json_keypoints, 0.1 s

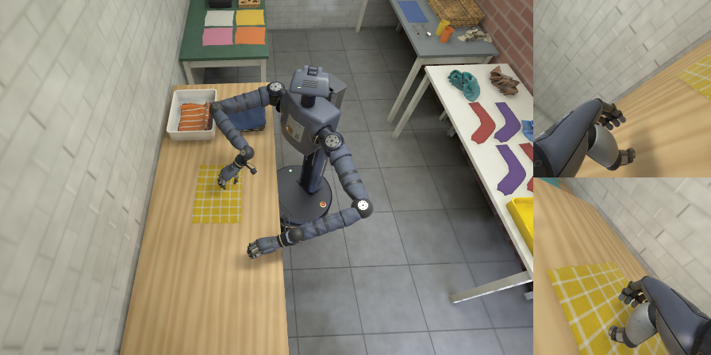R 536 -26 93, 14 -1 -99, 99 -9 14, 48, tips 15 16 124, 21 78 125, 4 79 125, -13 79 122, -28 81 109. L 632 347 89, 48 -21 -85, -78 34 -52, 48, tips 14 -16 124, 21 -79 125, 4 -79 125, -13 -79 122, -28 -82 110. Base. Camera 842 727 1423, -31 -43 -85, -80 60 -1
{"right": {"points": [519.0, -24.2, 212.0, 502.5, -22.4, 88.4, 569.2, -28.7, 98.0], "thumb": [14.7, 15.8, 124.3], "index": [21.0, 78.2, 125.5], "middle": [4.2, 78.6, 125.2], "ring": [-12.8, 79.1, 121.9], "little": [-27.5, 81.1, 109.5]}, "left": {"points": [574.7, 371.6, 191.1, 605.8, 358.4, 71.0, 658.8, 335.0, 106.6], "thumb": [14.5, -15.6, 124.3], "index": [20.9, -78.6, 125.1], "middle": [4.1, -78.7, 125.1], "ring": [-12.7, -79.1, 121.6], "little": [-27.8, -81.8, 110.0]}, "base": [0.0, 0.0, 0.000]}

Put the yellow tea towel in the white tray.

{"right": {"points": [521.5, -28.0, 214.5, 489.8, -25.3, 88.8, 586.9, -32.6, 102.6], "thumb": [14.7, -0.6, 124.3], "index": [21.0, 93.5, 125.5], "middle": [4.2, 93.6, 125.1], "ring": [-12.8, 93.2, 121.9], "little": [-27.8, 94.4, 107.4]}, "left": {"points": [572.4, 360.8, 195.7, 591.1, 353.4, 67.7, 668.7, 322.0, 118.2], "thumb": [15.4, -0.2, 124.2], "index": [20.9, -93.6, 125.0], "middle": [4.1, -93.6, 125.0], "ring": [-12.7, -93.9, 121.6], "little": [-27.7, -95.3, 106.9]}}
